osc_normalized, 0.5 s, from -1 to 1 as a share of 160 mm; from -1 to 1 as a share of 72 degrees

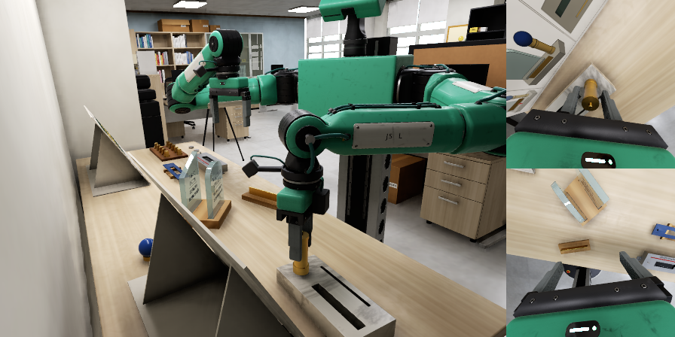R 461 -195 253, 0 0 -100, 0 -100 0, 110. L 698 181 91, 1 0 -100, -98 -19 -1, 42. Camera 1143 441 411, -73 -60 -31, -62 78 -4

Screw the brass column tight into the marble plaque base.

[0.000, 0.000, 0.000, 0.000, 0.000, 0.000, -1.00, -0.003, -0.001, 0.001, 0.000, 0.000, -0.010, 1.00]
